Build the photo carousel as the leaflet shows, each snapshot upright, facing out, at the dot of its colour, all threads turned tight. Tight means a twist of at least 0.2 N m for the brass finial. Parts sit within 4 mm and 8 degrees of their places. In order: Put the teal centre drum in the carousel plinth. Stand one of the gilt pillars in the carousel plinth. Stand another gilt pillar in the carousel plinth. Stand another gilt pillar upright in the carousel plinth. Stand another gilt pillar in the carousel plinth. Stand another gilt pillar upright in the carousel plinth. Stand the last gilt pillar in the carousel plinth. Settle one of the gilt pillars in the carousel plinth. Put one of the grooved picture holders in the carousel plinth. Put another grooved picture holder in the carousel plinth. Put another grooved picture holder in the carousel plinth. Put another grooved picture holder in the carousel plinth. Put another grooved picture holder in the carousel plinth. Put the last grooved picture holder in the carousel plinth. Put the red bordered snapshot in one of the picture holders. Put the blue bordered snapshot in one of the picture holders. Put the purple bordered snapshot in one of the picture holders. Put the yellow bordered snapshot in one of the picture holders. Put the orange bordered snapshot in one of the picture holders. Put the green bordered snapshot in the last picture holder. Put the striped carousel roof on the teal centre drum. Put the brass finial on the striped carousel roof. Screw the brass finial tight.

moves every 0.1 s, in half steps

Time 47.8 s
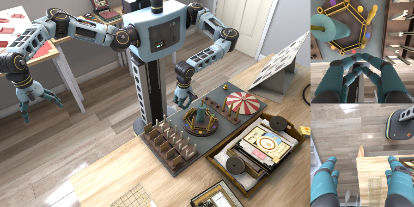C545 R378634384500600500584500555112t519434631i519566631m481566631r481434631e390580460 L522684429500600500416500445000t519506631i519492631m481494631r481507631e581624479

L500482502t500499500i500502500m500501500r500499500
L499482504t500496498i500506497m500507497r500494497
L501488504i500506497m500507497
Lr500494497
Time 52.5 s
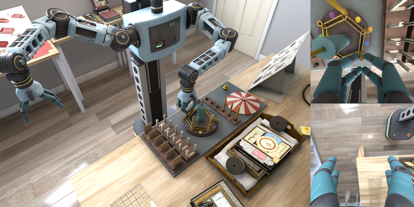C545 R378634384500600500584500555112t519434631i519566631m481566631r481434631e390580460 L526685423500600500413500450007t519511631i519487631m481494631r481506631e579624478

Li500508497m500505498
Lr500495498
Li500509497
hold
L499498506r500494498
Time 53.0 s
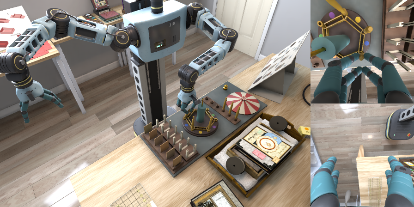C545 R378634384500600500584500555112t519434631i519566631m481566631r481434631e390580460 L526685423500600500413500450007t519510631i519487632m481494631r481506631e579624478

L495496511m500506498
L494494515m500506497
L491492518i500510496r500494497
L491494520
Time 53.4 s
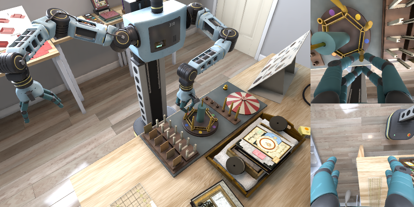C545 R378634384500600500584500555112t519434631i519566631m481566631r481434631e390580460 L524685425500600500413500450007t519510631i519487632m481494631r481506631e580623479

L491494520
L491496520t500494497m500507497
L491498520
L491498518
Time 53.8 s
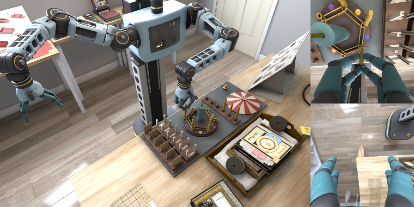C545 R378634384500600500584500555112t519434631i519566631m481566631r481434631e390580460 L523684428500600500413500450006t519510631i519487631m481494630r481506630e580623479

Lt500496498i500507497m500504498r500496498
Lt500496499i500507498r500497499
hold
hold
L500504500
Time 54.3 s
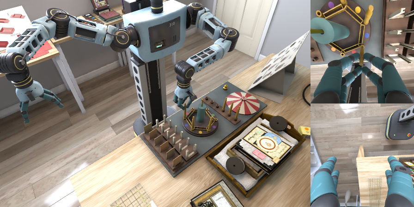C545 R378634384500600500584500555112t519434631i519566631m481566631r481434631e390580460 L522684429500600500413500450007t519510631i519487632m481494630r481507631e581623479

L500510500
L500514498
L500514500
hold
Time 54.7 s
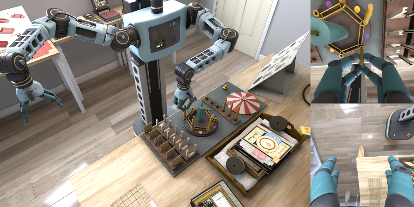C545 R378634384500600500584500555112t519434631i519566631m481566631r481434631e390580460 L522686429500600500413500450007t519510631i519487632m481494630r481507631e580624479

L501504502
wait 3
Lt500497499i500505498m500503499r500497499
Lt500499500i500502500m500501500r500499500
Lt500501500i500499500m500499500r500501500
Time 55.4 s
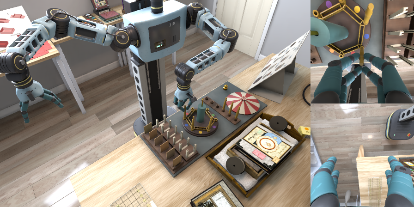C545 R378634384500600500584500555112t519434631i519566631m481566631r481434631e390580460 L522687429500600500413500450007t519511632i519487632m481493631r481507631e580625479

Lt500503500i500497500m500497500r500503500
Lt500505500i500495500m500495500r500505500
Lt500514499i500487499m500485500r500515500
Lt500511499i500491499r500514500
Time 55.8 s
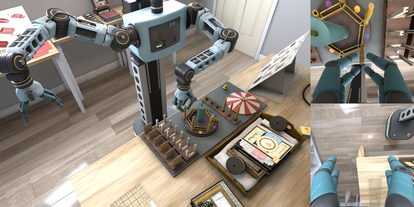C545 R378634384500600500584500555112t519434631i519566631m481566631r481434631e390580460 L522687429500600500413500450024t519519631i519479632m481485631r481515631e580625479

Li500494499m500489500
Lt500502500m500494500
hold
hold
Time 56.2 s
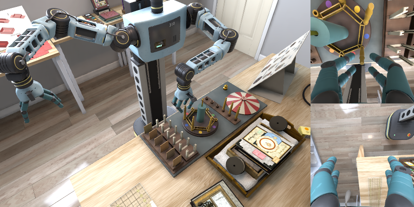C545 R378634384500600500584500555112t519434631i519566631m481566631r481434631e390580460 L522687429500600500413500450031t519524631i519476631m481477631r481523631e580625479

hold
L500480502t500504500i500497500m500496500r500505500
L500458502t500506500i500494500m500493500r500507500
L501432502m500494500
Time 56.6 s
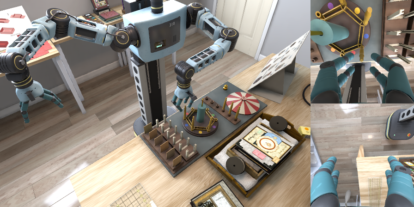C545 R378634384500600500584500555112t519434631i519566631m481566631r481434631e390580460 L522683428500600500413500450039t519528631i519473631m481473631r481527631e580623479

L507418506
L526424511
L547436516
L577452522
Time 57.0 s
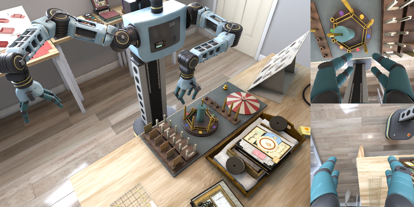C545 R378635384500600500584500555112t519434631i519566631m481566631r481434631e390580460 L526671429500600499413500450043t519530631i519470631m481470631r481530631e584618480

L598462527
L614468531
L615476533
L615496533
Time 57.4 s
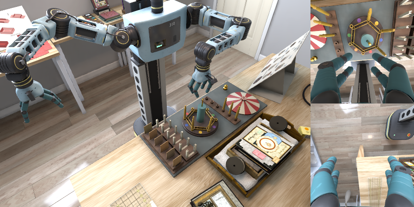C545 R378634384500600500584500555112t519434631i519566631m481566631r481434631e390580460 L545665435500600499413499450043t519530631i519470631m481470631r481530631e596615490

L611516532
L611536532
L609548532
L608552530
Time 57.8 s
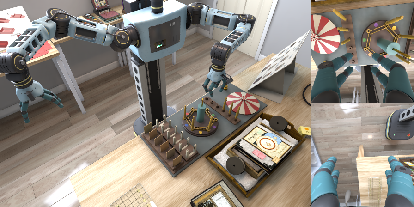C545 R378634384500600500584500555112t519434631i519566631m481566631r481434631e390580460 L562670439500600500413499450043t519530631i519470631m481470631r481530631e606617502

L600550530
L577542524
L551534517
L527522509
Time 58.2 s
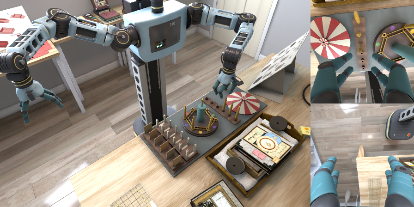C545 R378634384500600500584500555112t519434631i519566631m481566631r481434631e390580460 L577678443500600500413500450043t519530631i519470631m481470631r481530631e610620512

hold
hold
hold
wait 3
L500512502t500495500i500505500m500505500r500495500
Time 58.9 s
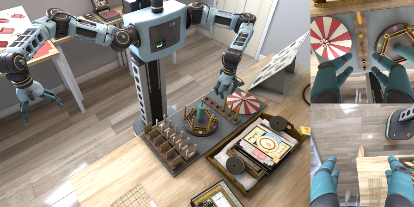C545 R378634384500600500584500555112t519434631i519566631m481566631r481434631e390580460 L578679443500600500413500450043t519530631i519470631m481470631r481530631e611620512

L500526502
L501540504t500495500i500505500r500495500
L501544502t500495500i500505500m500505500r500495500
L501542504t500495500i500505500m500505500r500495500
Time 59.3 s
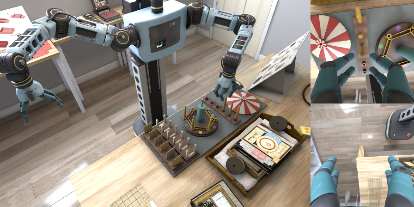C545 R378634384500600500584500555112t519434631i519566631m481566631r481434631e390580460 L578685443500600500413500450032t519524631i519475631m481475631r481525631e610623512

L499536504t500495500i500505500m500505500r500495500
L501522504t500495500i500505500m500505500r500495500
Lt500495500i500505500m500505500r500495500
L501502502t500495500i500505500m500505500r500495500
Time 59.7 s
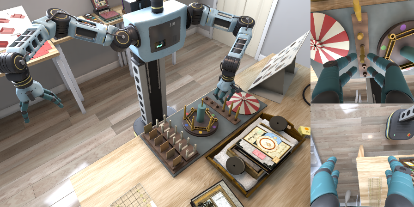C545 R378634384500600500584500555112t519434631i519566631m481566631r481434631e390580460 L578690443500600500413500450020t519518631i519481631m481481631r481519631e610624512

Lt500495500i500505500m500505500r500495500
Lt500495500i500505500m500505500r500495500
Lt500495500i500505500m500505500r500495500
Lt500495500i500505500m500505500r500495500
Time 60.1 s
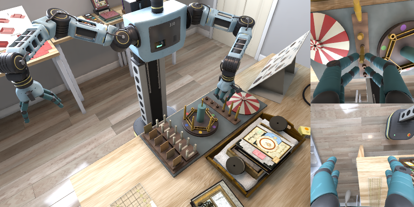C545 R378634384500600500584500555112t519434631i519566631m481566631r481434631e390580460 L578690443500600500413500450010t519512631i519486631m481486631r481514631e610625512

Lt499500500i500501500m500505500r500495500
Lt500501500m500505500r500495500
Li500500499m500505500r500495500
Lm500505500r500495500
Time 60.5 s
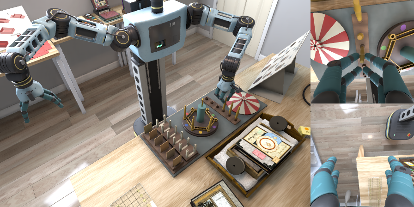C545 R378634384500600500584500555112t519434631i519566631m481566631r481434631e390580460 L578690443500600500413500450010t518513631i519486631m481492631r481508631e610625512

Lt500497499i500504499m500502499r500498499
Lt500494498i500510497m500506497r500494497
Lt500493498m500507496r500493496
Lt500494498i500508497m500506497r500494497
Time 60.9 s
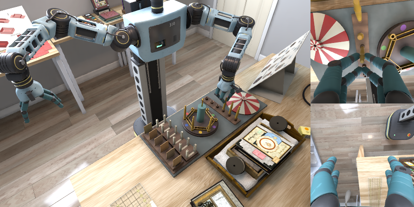C545 R378634384500600500584500555112t519434631i519566631m481566631r481434631e390580460 L578690443500600500413500450007t519511631i519488631m481494630r481506630e610625512

L500498502
L500494502i500508497
L500488502
L501484502i500509497r500494497
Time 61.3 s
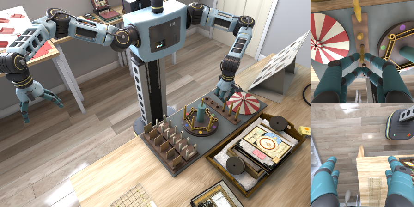C545 R378634384500600500584500555112t519434631i519566631m481566631r481434631e390580460 L578689443500600500413500450007t519511631i519488631m481494630r481506630e610624512

L501482502
L501486502m500506497
hold
hold
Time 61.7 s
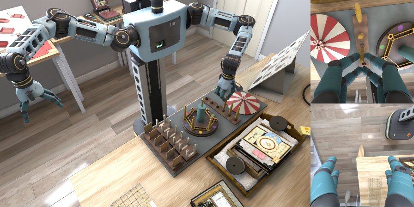C545 R378634384500600500584500555112t519434631i519566631m481566631r481434631e390580460 L578687443500600500413500450007t519511631i519488631m481494630r481506630e610623512

hold
L497480503
L489464503
L466460504
L439472505
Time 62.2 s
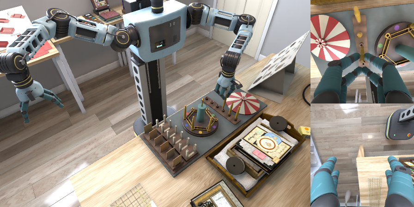C545 R378634384500600500584500555112t519434631i519566631m481566631r481434631e390580460 L576682443500600500413500450007t519511631i519488631m481494630r481506630e610622512

L405482509
L382488509
L367490512
L363492513
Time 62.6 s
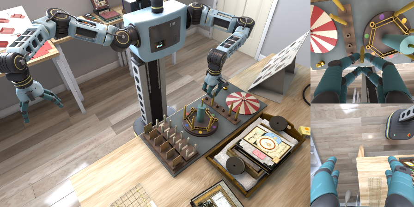C545 R378634384500600500584500555112t519434631i519566631m481566631r481434631e390580460 L561680444501600500413500450007t519511631i519488631m481494630r481506630e606622504

L371494511
L388498511
L421508509
L451520506
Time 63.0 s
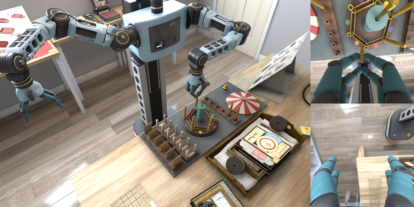C545 R378635384500600500584500555112t519434631i519566631m481566631r481434631e390580460 L538680446501600500413501450007t519511631i519488631m481494630r481506630e598624493

L478520505
L491512504
hold
hold
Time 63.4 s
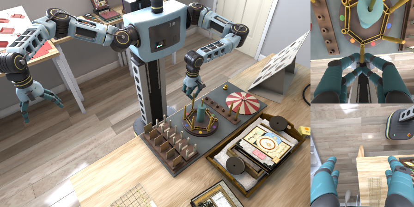C545 R378634384500600500584500555112t519434631i519566631m481566631r481434631e390580460 L535682446500600500413500450007t519511631i519488631m481494630r481506630e596625492

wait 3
L503500503
L504502501
L502504500
L502506500
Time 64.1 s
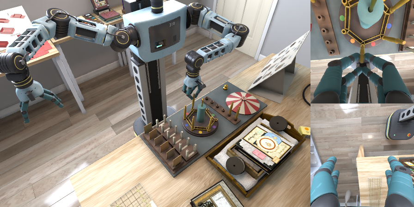C545 R378634384500600500584500555112t519434631i519566631m481566631r481434631e390580460 L535683446500600500413500450007t519511631i519488631m481494630r481506630e596625492

L500508502
L501510502
hold
hold
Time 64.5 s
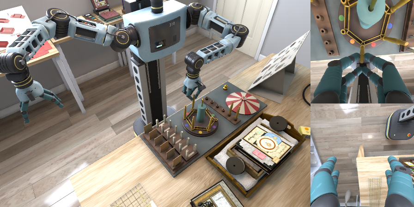C545 R378634384500600500584500555112t519434631i519566631m481566631r481434631e390580460 L535684445500600500413500450007t519511631i519488631m481494630r481506630e596626492

hold
hold
L499504504
L500510502
L500514502
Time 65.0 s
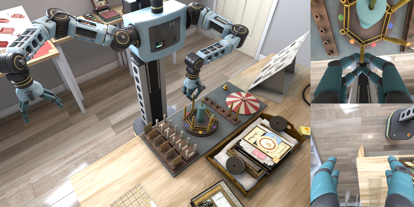C545 R378634384500600500584500555112t519434631i519566631m481566631r481434631e390580460 L535685446500600500413500450007t519511631i519488631m481494630r481506630e596626492

L500512502
L499508504
hold
hold
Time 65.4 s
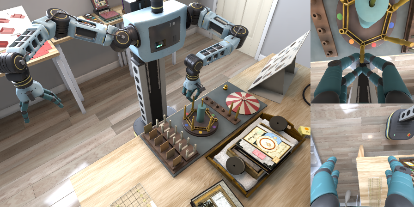C545 R378634384500600500584500555112t519434631i519566631m481566631r481434631e390580460 L535687446500600500413500450007t519511631i519488631m481494630r481506630e596627492

hold
Lt500496498i500507497m500505498r500495498
Lt500499499i500502499m500502499r500498499
Lt500501500i500499500m500499500r500501500
Lt500503500i500497500m500497500r500503500
Lt500505500i500495500m500495500r500505500
Lt500513500i500487500m500485501r500515501
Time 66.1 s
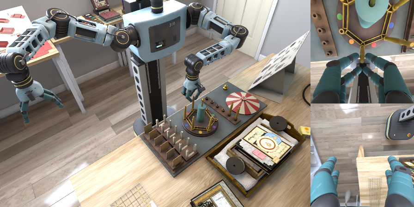C545 R378634384500600500584500555112t519434631i519566631m481566631r481434631e390580460 L535687446500600500413500450013t519514631i519485631m481491630r481509630e596627492

Lt500510500i500491500
Lm500489500r500511500
Lt500501500m500494500r500506500
hold
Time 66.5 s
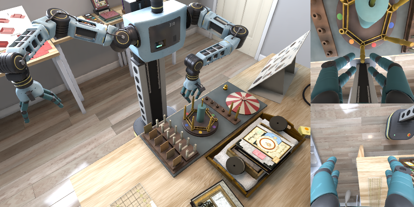C545 R378634384500600500584500555112t519434631i519566631m481566631r481434631e390580460 L535687446500600500413500450031t519524631i519476631m481477631r481523631e596627492

hold
hold
L500480502t500507500i500494500m500493500r500507500
L501458502
L504432501
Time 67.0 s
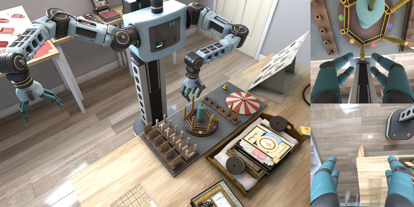C545 R378634384500600500584500555112t519434631i519566631m481566631r481434631e390580460 L535684446500600500413500450039t519528631i519473631m481473631r481527631e596626492

L510420501t500502500
L528426495
L550444490
L576474484
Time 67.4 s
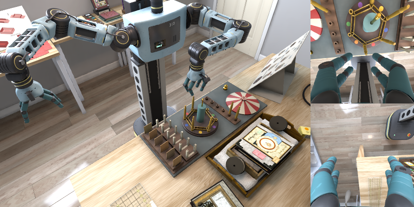C545 R378635384500600500584500555112t519434631i519566631m481566631r481434631e390580460 L540671444500600500413500450043t519530631i519470631m481470631r481530631e598621493

L598496481
L613512477
L622520475
L626522474
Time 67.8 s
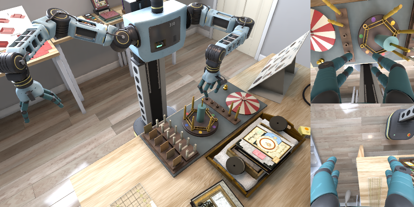C545 R378634384500600500584500555112t519434631i519566631m481566631r481434631e390580460 L559673440499600500413500450043t519530631i519470631m481470631r481530631e604620501

L626522476
L619520477
L608518480
L582520486
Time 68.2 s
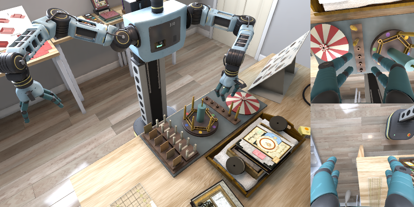C545 R378634384500600500584500555112t519434631i519566631m481566631r481434631e390580460 L577676436499600500413500450043t519530631i519470631m481470631r481530631e608621506

L554524491
L528518497
hold
hold
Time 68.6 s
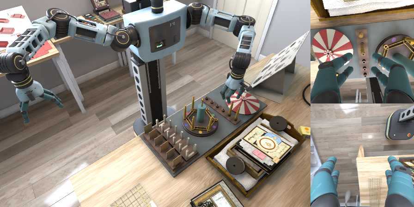C545 R378634384500600500584500555112t519434631i519566631m481566631r481434631e390580460 L584679435500600500413500450043t519530631i519470631m481470631r481530631e608622507

L500500502
hold
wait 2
L500512502t500495500i500506500m500505500r500495500
L500524502
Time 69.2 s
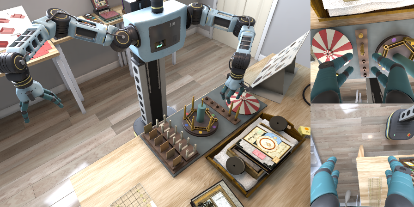C545 R378634384500600500584500555112t519434631i519566631m481566631r481434631e390580460 L584680434500600500413500450039t519528631i519472631m481472631r481528631e608622507

L500538502t500495500m500505500r500495500
L499544504t500495500i500506500m500505500r500495500
L499542504t500495500i500506500m500505500r500494500
L501534504t500495500i500506500m500505500
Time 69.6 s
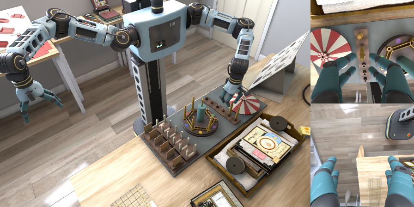C545 R378634384500600500584500555112t519434631i519566631m481566631r481434631e390580460 L584688434500600500413500450026t519522631i519479631m481477631r481522631e607625507

L501522502t500495500i500506500m500505500r500494500
Lt500495500i500506500m500505500r500494500
Lt500495500i500506500m500505500r500494500
Lt500495500i500506500m500505500r500494500
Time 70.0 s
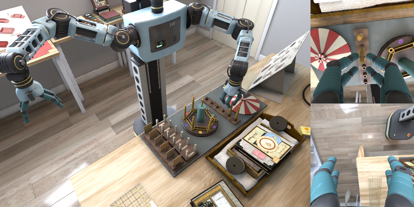C545 R378634384500600500584500555112t519434631i519566631m481566631r481434631e390580460 L584690434500600500413500450014t519516631i519486631m481483631r481516631e607626507

Lt500495500i500506500m500505500r500494500
Lt500495500i500506500m500505500r500494500
Lt500499500i500501500m500505500r500494500
Lm500505500r500494500
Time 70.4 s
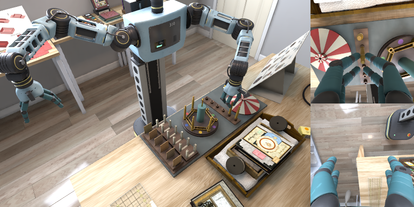C545 R378634384500600500584500555112t519434631i519566631m481566631r481434631e390580460 L584690434500600500413500450009t519513632i519488632m481488631r481509631e607626507

Lm500505500r500494500
Li500501499m500505500
Lm500505500
Lt500496498i500507497m500504498r500496497
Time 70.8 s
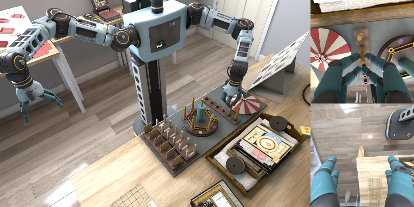C545 R378634384500600500584500555112t519434631i519566631m481566631r481434631e390580460 L584690434500600500413500450010t519514632i519488632m481492632r481506632e607626507

Lt500493497i500511496m500508496r500491495
hold
hold
hold
L500494502
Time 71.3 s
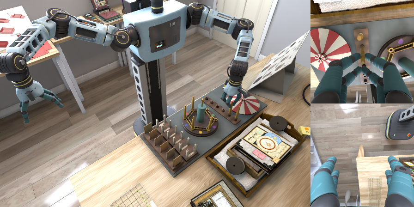C545 R378634384500600500584500555112t519434631i519566631m481566631r481434631e390580460 L584690434500600500413500450007t519512631i519489631m481493631r481505631e607626507

L500488502
L500482502
L501482502
hold
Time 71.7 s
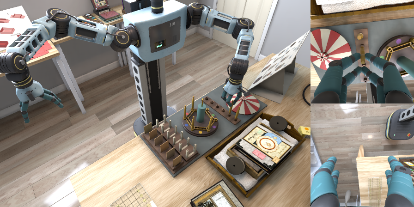C545 R378634384500600500584500555112t519434631i519566631m481566631r481434631e390580460 L584687434500600500413500450007t519512631i519489631m481493631r481505631e607625507

L501494502
hold
hold
L497480503
L488464505
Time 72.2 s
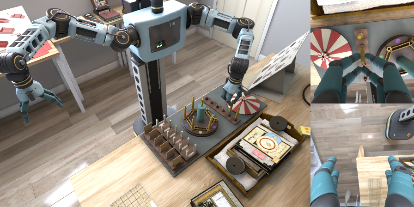C545 R378634384500600500584500555112t519434631i519566631m481566631r481434631e390580460 L583685434500600500413500450007t519512631i519489631m481493631r481505631e608624507

L468460512
L441470520
L412480529
L390486534
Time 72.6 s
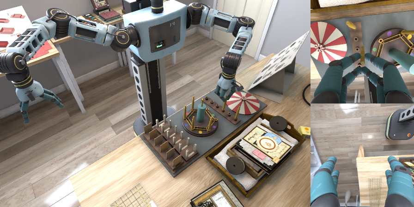C545 R378634384500600500584500555112t519434631i519566631m481566631r481434631e390580460 L573680438500600500413500450007t519512631i519489631m481493631r481505631e608623507

L388490533e485496471
L399496530
L426508522
L454518517
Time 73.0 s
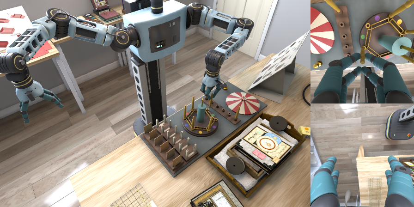C545 R378635384500600500584500555112t519434631i519566631m481566631r481434631e390580460 L557680442501600500413500450007t519512631i519489631m481493631r481505631e605623502

L479518511
hold
hold
L500500502
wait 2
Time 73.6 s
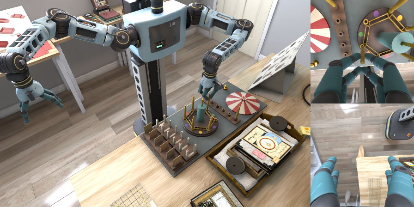C545 R378634384500600500584500555112t519434631i519566631m481566631r481434631e390580460 L555682442500600500413500450007t519512631i519489631m481493631r481505631e604624501

hold
L503502503
L505504503
hold
L503504505
